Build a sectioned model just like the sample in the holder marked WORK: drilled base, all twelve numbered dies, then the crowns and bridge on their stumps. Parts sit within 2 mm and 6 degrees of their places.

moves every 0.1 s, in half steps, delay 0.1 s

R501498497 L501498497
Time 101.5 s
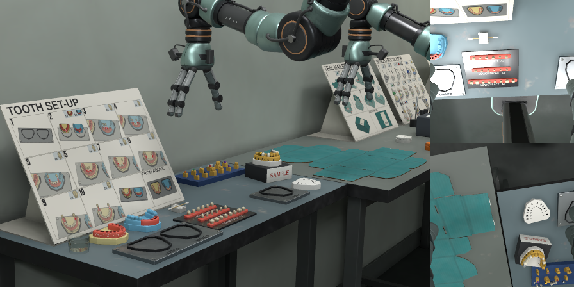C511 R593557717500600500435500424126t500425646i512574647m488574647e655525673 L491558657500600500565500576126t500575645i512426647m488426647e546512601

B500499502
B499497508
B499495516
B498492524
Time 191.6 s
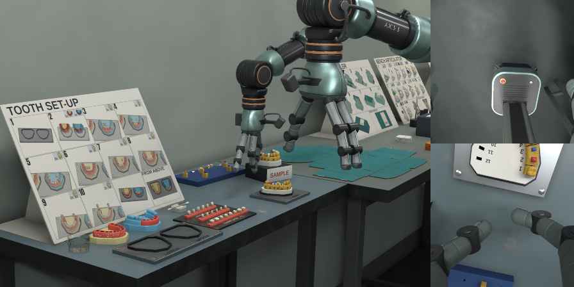C511 R523601698501600499451500413061t500481645i512517646m488602629e581507739 L543557536500600500444500583126t500575645i512426647m488426647e612512574

R448498528501594502500
R447498529501594502500
R448500528500592500500
R447498529500594500500
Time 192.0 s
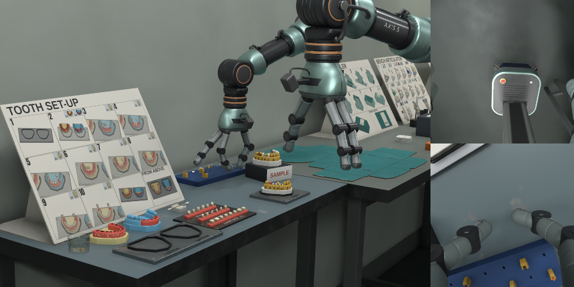C511 R511601704501600500407500464061t500481645i512517646m488602629e574507738 L543557536500600500444500583126t500575645i512426647m488426647e612512574

R448498528501592502500
R448498528501592502500
R448500528501594502500
R448498526501592502500
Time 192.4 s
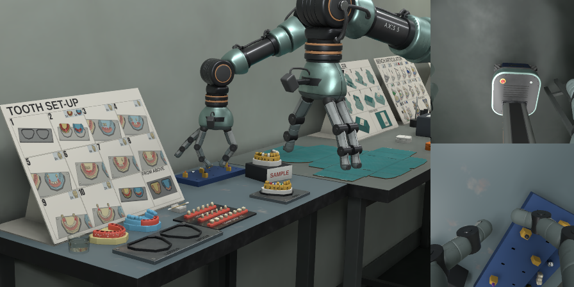C511 R499601711500600500405500531061t500481645i512517646m488602629e567507735 L543558536500600500444500583126t500575645i512426647m488426647e612512574

R448500526500592500500
R447500529500592500500
R454504526503584501500
R463506520503572501500
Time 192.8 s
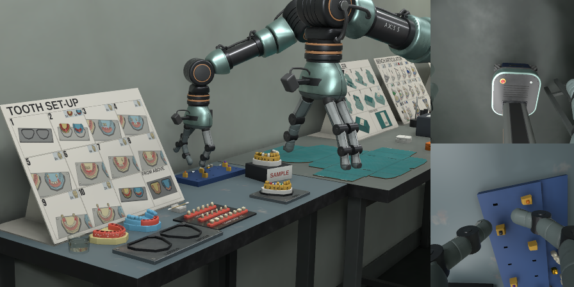C511 R488602716500600500444500583061t500481645i512517646m488602629e558508728 L543558536500600500444500583126t500575645i512426647m488426647e612512574

R475506514501550502500
R488504507501526502500
R496500501501510502500
hold
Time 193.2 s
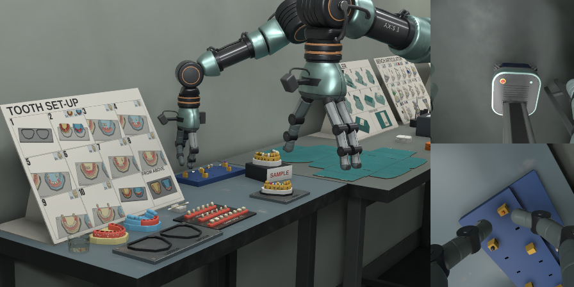C511 R484604718500600500466500594061t500481645i512517646m488602629e555508724 L543558536500600500444500583126t500575645i512426647m488426647e612512574

hold
hold
R503510501
R503520501
R502524499
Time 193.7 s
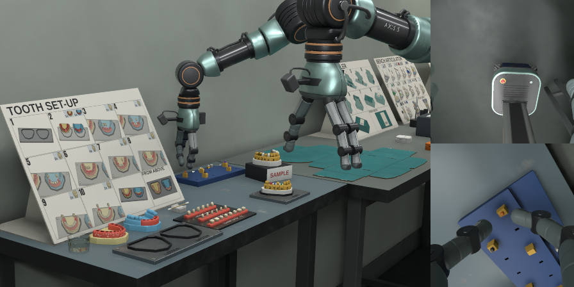C511 R484605719500600500466500594061t500481645i512517646m488602629e554509722 L543558536500600500444500583126t500575645i512426647m488426647e612512574

R502520499
R504514499
R504508499500500500500
hold
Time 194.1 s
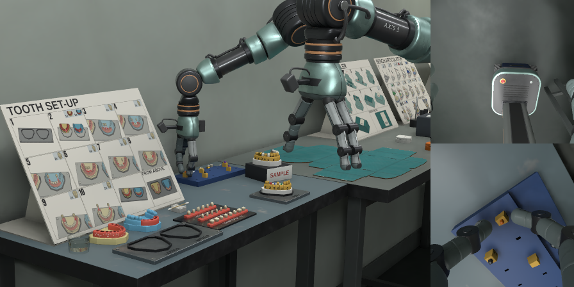C511 R484610718500600500466500594061t500481645i512517646m488602629e552510718 L543558536500600500444500583126t500575645i512426647m488426647e612512574

hold
hold
Rt500503500i500497499
hold
hold
